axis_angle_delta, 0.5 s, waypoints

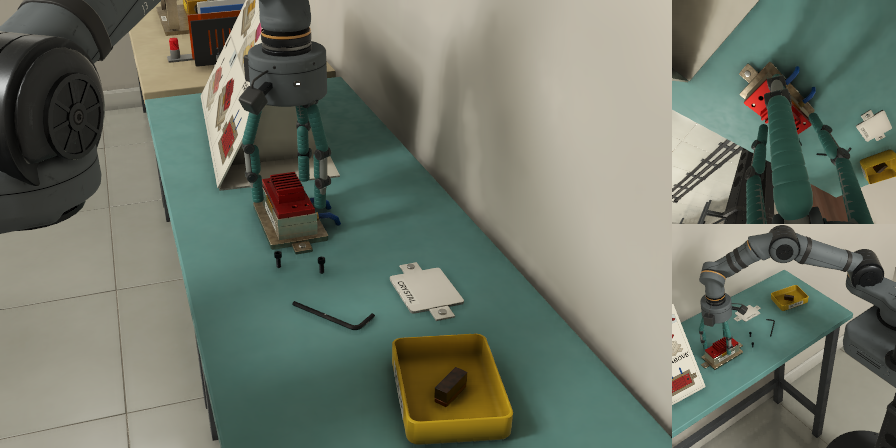R 502 402 53, -1 -1 -100, 100 0 -1, 87. Base. Camera 297 -572 550, 23 84 -49, 96 -27 -2

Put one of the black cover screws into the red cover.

position: 0.2 -3.1 5.1; rotation: 0.07 -0.04 1.00 3.7; gripper: 4.7
base: 0.0 0.0 0.0
